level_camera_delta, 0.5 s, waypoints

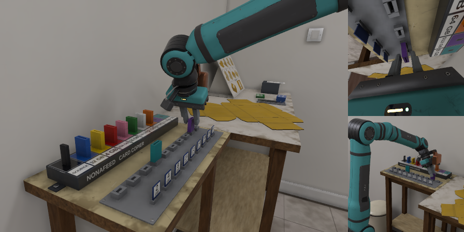R 63 206 652, 21 87 45, -90 0 43, 25. Camera 258, 1 29 96, 100 -4 0

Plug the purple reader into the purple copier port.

R500505499500500500475
